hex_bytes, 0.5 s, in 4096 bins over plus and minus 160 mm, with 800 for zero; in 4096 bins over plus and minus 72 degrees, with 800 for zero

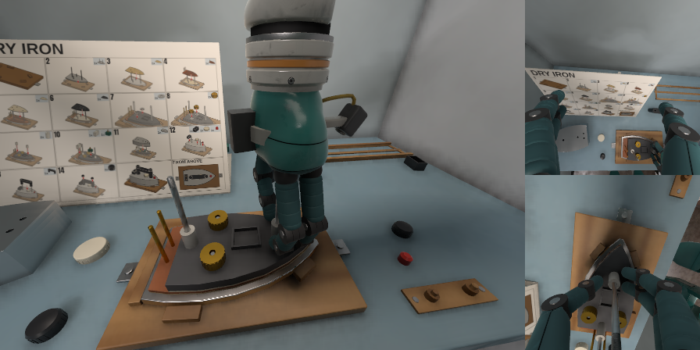R 18 161 150, 0 100 0, 37 0 -93, 25, tips 0 -22 146, 12 21 147, -12 20 147. L -241 -177 312, -1 86 51, 99 -6 13, 126, tips 0 75 145, 12 -74 147, -12 -74 147. Base. Head -8 32. Camera 226, 0 53 85, 100 0 0

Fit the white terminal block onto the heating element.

8007FC67A800800800CC0800800800800800800800800800800800800800800800000800800800800800800800800800800800800800800
